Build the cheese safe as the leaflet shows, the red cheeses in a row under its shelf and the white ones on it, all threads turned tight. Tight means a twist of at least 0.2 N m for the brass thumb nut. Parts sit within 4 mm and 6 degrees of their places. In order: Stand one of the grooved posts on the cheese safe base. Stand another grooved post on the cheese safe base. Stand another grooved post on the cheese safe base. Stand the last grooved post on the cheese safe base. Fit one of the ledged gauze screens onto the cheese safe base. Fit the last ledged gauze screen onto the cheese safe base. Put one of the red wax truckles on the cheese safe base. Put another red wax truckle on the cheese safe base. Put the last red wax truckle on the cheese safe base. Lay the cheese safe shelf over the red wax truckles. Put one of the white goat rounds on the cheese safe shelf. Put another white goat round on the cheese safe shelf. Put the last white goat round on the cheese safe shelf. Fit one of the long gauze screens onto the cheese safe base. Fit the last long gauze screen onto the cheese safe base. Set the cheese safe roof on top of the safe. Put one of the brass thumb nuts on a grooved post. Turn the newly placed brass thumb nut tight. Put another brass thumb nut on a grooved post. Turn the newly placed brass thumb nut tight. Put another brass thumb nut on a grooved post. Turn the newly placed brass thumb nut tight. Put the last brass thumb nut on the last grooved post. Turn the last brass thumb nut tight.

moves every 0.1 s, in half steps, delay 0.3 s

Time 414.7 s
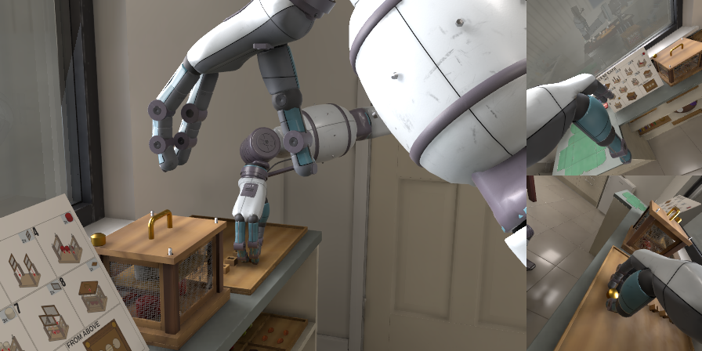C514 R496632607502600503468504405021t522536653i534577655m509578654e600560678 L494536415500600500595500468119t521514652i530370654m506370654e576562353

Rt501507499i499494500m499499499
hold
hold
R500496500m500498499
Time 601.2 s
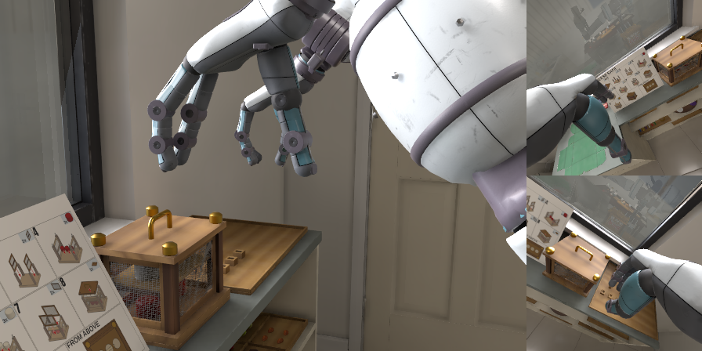C514 R503565557501600501406501534031t521532653i534584655m509584654e576498653 L494536415500600500595500468119t521514652i530370654m506370654e576562352

hold
R500502500
hold
R501500502
hold
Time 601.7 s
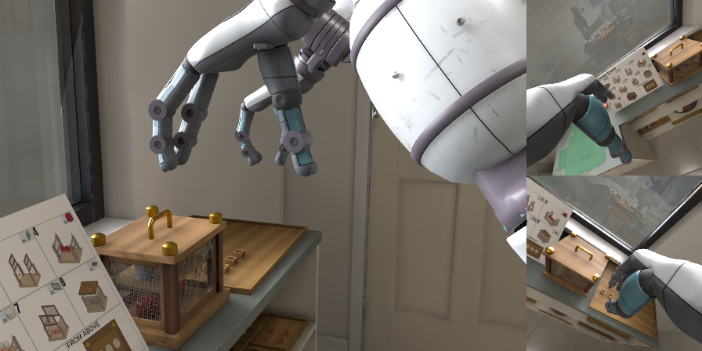C514 R503565557501600501406501534031t521532653i534584655m509584654e576498653 L494536415500600500595500468119t521514652i530370654m506370654e576562352

hold
hold
hold
hold
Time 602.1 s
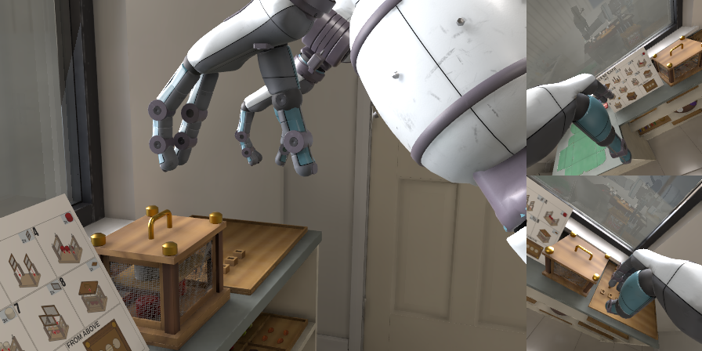C514 R503565557501600501406501534031t521532653i534584655m509584654e576498653 L494536415500600500595500468119t521514652i530370654m506370654e576562352

hold
hold
hold
hold
